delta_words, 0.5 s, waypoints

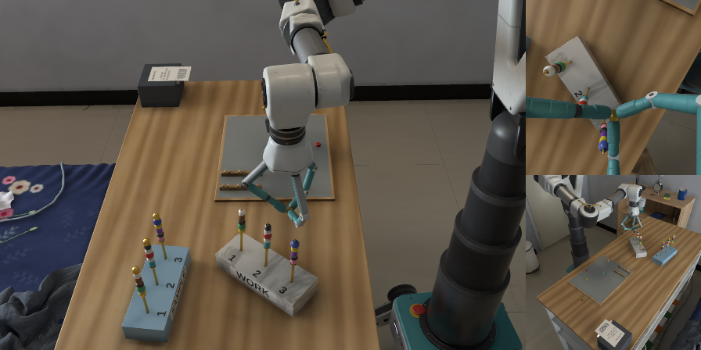R 22 784 757, 1 100 0, 99 -1 -17, 8, tips 0 -9 167, 9 5 167, -9 6 167. Base. Camera 1729, -2 66 75, 100 4 0

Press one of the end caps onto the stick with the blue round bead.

R right 10 up 12 near 64 tipaway 0 close 8t500503498i496498498m504498498 B500500500
